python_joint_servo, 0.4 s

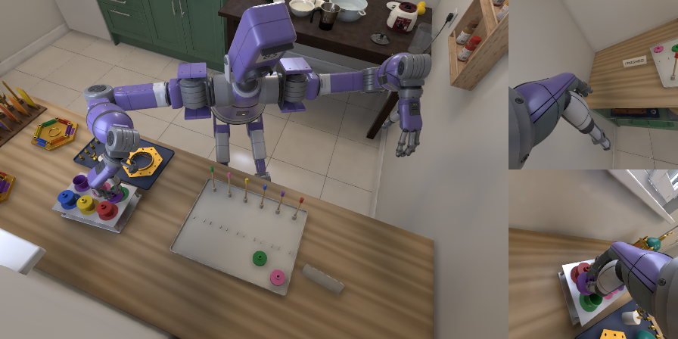R joints 143 91 -91 122 60 -109 93, 416 -477 156, 0 1 -100, 31 -95 0, 6, tips 16 36 124, 24 58 125, 6 55 125, -11 43 56. L joints 139 91 -57 107 93 -98 16, 412 440 301, 0 0 -100, -100 0 0, 96, tips 15 12 123, 21 -106 124, 4 -106 125, -13 -107 122. Torso joints 266. Base. Camera 904 -128 944, -55 13 -83, 15 99 5
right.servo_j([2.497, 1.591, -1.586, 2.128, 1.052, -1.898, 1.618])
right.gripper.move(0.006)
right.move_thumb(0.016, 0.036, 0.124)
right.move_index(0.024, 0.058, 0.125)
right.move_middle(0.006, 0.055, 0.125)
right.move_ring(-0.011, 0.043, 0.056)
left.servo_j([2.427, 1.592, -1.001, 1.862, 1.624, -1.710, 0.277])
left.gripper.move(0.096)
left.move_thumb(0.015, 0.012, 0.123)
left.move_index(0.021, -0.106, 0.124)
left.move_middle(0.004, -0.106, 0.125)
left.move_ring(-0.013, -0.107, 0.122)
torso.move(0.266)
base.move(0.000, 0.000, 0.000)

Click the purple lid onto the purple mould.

right.servo_j([2.478, 1.835, -1.513, 2.102, 1.000, -1.875, 1.446])
right.gripper.move(0.000)
right.move_thumb(0.016, 0.049, 0.119)
right.move_index(0.022, 0.052, 0.123)
right.move_middle(0.006, 0.048, 0.122)
left.servo_j([2.427, 1.592, -1.001, 1.862, 1.623, -1.711, 0.277])
